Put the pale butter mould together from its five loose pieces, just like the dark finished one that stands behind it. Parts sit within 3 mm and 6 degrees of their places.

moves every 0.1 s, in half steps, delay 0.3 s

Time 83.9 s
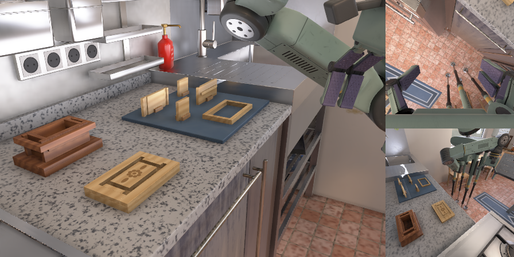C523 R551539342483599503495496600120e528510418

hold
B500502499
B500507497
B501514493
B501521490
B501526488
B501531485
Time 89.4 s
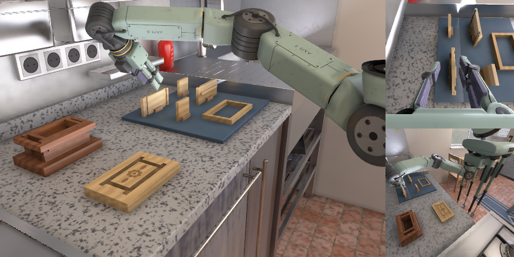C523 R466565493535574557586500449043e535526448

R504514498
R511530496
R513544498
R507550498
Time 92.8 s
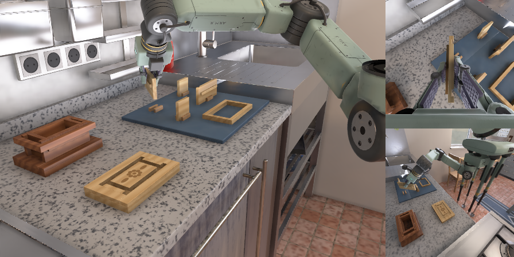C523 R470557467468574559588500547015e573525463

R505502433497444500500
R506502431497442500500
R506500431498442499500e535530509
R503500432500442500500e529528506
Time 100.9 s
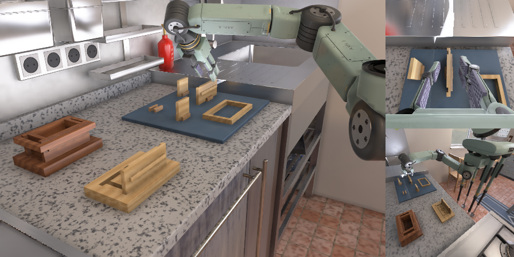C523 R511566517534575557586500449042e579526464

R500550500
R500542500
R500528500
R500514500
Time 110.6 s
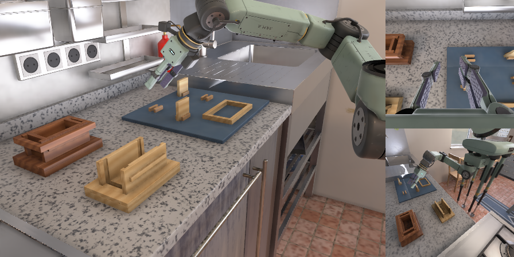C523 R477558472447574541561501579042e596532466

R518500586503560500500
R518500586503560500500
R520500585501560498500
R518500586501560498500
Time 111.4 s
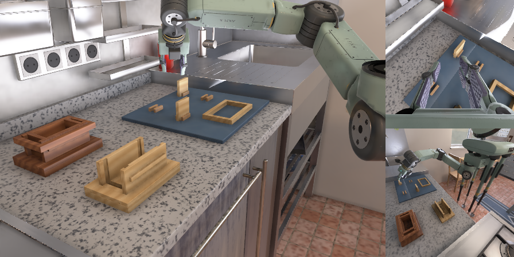C523 R486558511500574567600501499042e575523463

R514508573501550498500
R511512554503534500500
R509514536503520500500
R504510520
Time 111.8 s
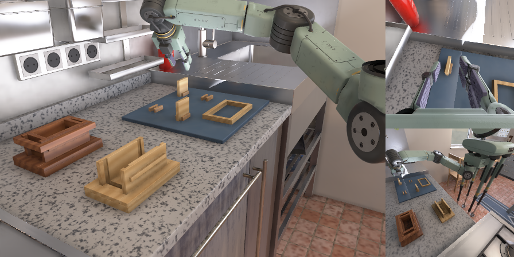C523 R490558528529574561590500457042e556527460

hold
hold
R498500499500500500500
hold
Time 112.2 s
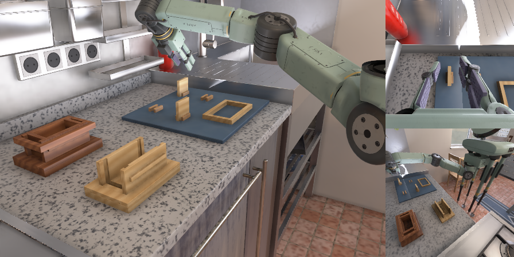C523 R491560533535573559586500449042e550529458

hold
R499516502
R499534502
R500548500
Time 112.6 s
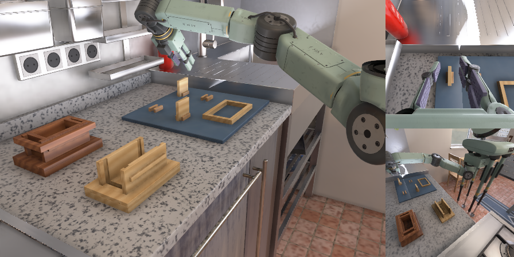C523 R491560533535573559586500449042e550529458

R500550500
R500542500
R500528500
R500516500
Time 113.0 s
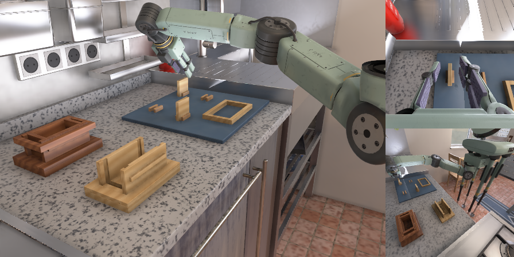C523 R491569533535573559586500449042e552533460

R500504500
hold
R500498500500500500460
R500498500500500500460
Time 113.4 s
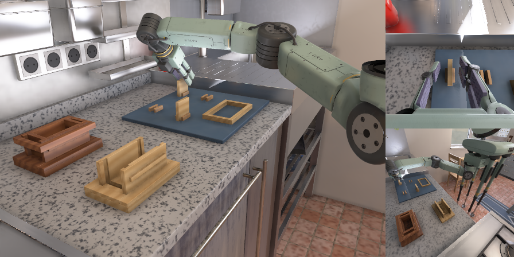C523 R491573533535573559586500449042e552535461

R500500500500500500460
hold
hold
hold
hold
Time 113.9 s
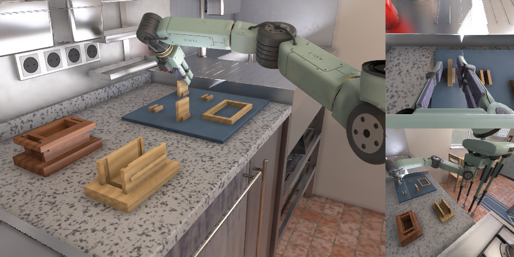C523 R491573533535573559586500449018e552535461

hold
hold
hold
hold
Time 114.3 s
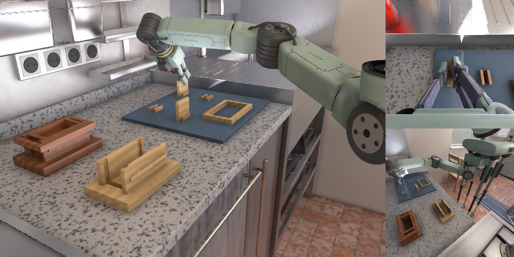C523 R491573533535573559586500449009e552535461

hold
R500480500
R500458497500498500500
R498432490500488500500
R497416476500474500500
R496426436499466502500
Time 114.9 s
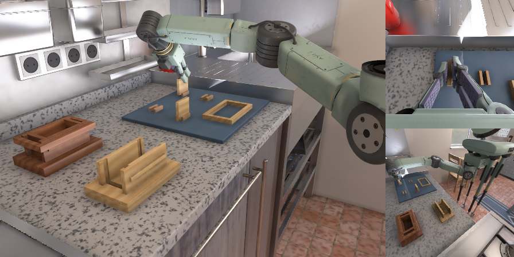C523 R491569533534573559586500450009e552533460

R495454398500460500500
R492478380498458499500
R491490374497458500500e569482506
R493496373497458500500
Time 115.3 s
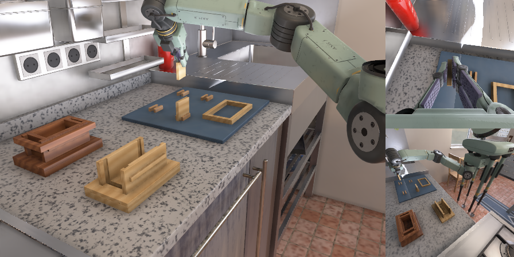C523 R490554520518572566596501473009e566522461

R491500372498458499500
R490502373498460499500
R490504370497458500500
R490502373497458500500
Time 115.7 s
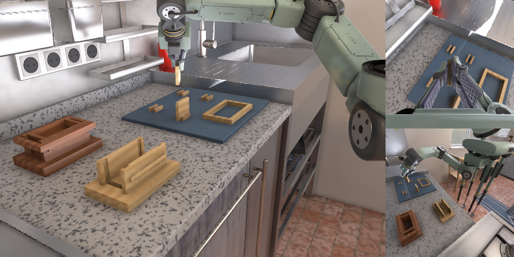C523 R488552492496572569600500505009e579518461

R491502372497458500500
R491502369497456500500
R491502369498456499500
R489500367498456499500
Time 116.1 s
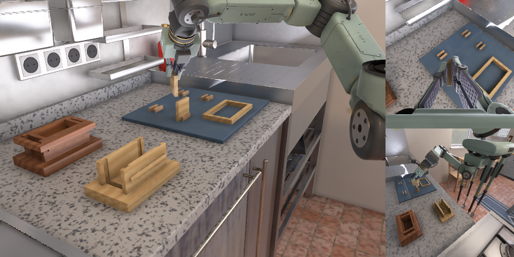C523 R486552464475572564593501536009e584517461

R488500369497456500500
R490502370497456500500e462510502
R490502370497458500500e435534508
R490504376497460500500e428534504
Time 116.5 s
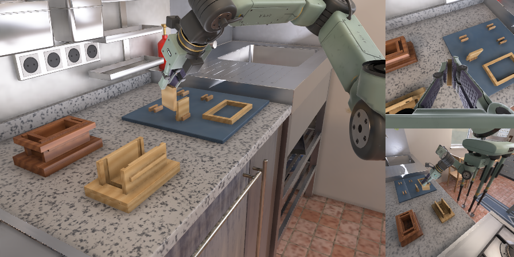C523 R484552435455572553576500564009e581516460

R491508390498464499500e439516495
R494512421498476499500
R496516452497488500500
R497510479
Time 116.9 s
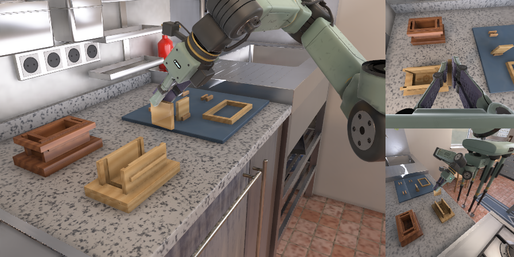C523 R483553409442573537554500584009e568520461

R500504494
hold
hold
R486502507
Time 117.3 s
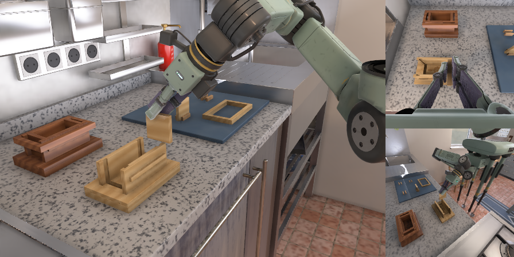C523 R482555402440573533550501587009e564520460

R476504513501500498500
R470506517
R473508516
R484510510
R493512505
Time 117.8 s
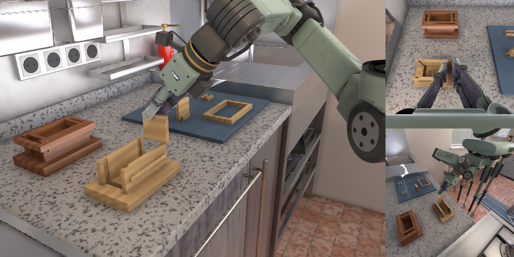C523 R479556404441573534550500587009e563521460

R499512502
R500510500
R500506500
hold
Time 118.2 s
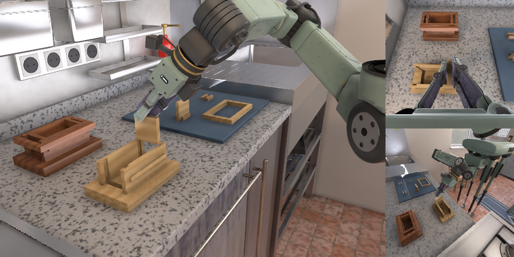C523 R475558406441573534550500587009e562522460

hold
hold
R500516500
R500532500
R500540500
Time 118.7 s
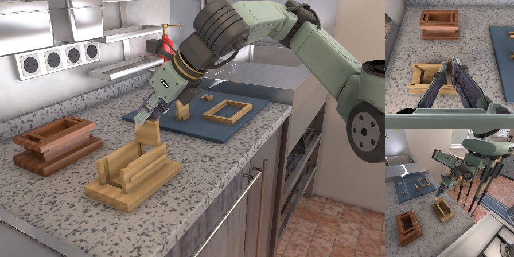C523 R475560406441573534550500587009e562523460

R501542498
R501536498
R500528500
R500520500
